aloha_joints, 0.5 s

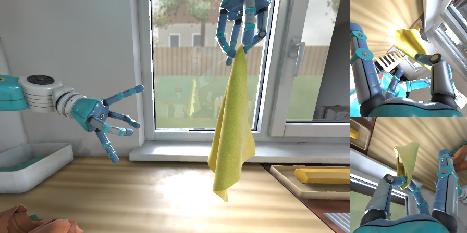R joints 118 52 -86 92 122 -88 -14, 450 -125 377, 1 8 -100, 23 97 8, 0, tips 0 -8 120, 78 0 121, 0 4 119, -75 0 122. L joints 57 60 -58 101 -42 45 21, 459 104 214, -2 -92 -38, 100 -2 -2, 38, tips 0 26 123, 96 0 108, 0 -26 123, -96 0 108. Torso joints 398. Base. Head 0 12. Camera 170 0 304, 98 0 -21, 0 -100 0
[0.990, 1.054, -1.009, 1.763, -0.732, 0.778, 0.360, 0.30, 0.000, 0.026, 0.123, 0.096, 0.000, 0.108, 0.000, -0.026, 0.123, -0.096, 0.000, 0.108, 2.064, 0.916, -1.505, 1.599, 2.133, -1.536, -0.242, 0.00, 0.000, -0.008, 0.120, 0.078, 0.000, 0.121, 0.000, 0.004, 0.119, -0.075, 0.000, 0.122, 0.398, 0.000, 0.000, 0.000, 0.000, 0.208]

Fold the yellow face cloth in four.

[0.990, 1.054, -1.009, 1.762, -0.732, 0.779, 0.360, 0.30, 0.000, 0.026, 0.123, 0.096, 0.000, 0.109, 0.000, -0.026, 0.123, -0.096, 0.000, 0.109, 2.101, 0.894, -1.562, 1.571, 2.161, -1.533, 0.086, 0.00, 0.000, 0.005, 0.112, 0.078, 0.000, 0.121, 0.000, -0.014, 0.105, -0.075, 0.000, 0.122, 0.398, 0.000, 0.000, 0.000, 0.000, 0.208]
